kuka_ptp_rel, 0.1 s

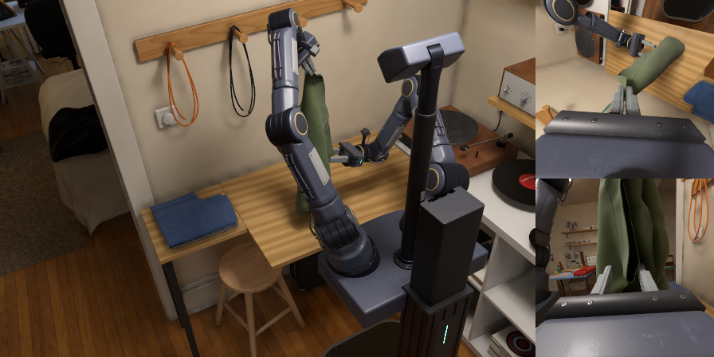R joints 8 56 -1 106 83 90 18, 439 -4 1077, 3 96 29, 100 -3 -1, 44. L joints -15 22 32 45 -13 103 -135, 440 56 1436, 17 -47 -87, -8 87 -49, 4. Torso joints 583. Base. Camera -845 779 2173, 73 -30 -62, -45 -89 -9

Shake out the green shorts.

L: GRIP(5.9)
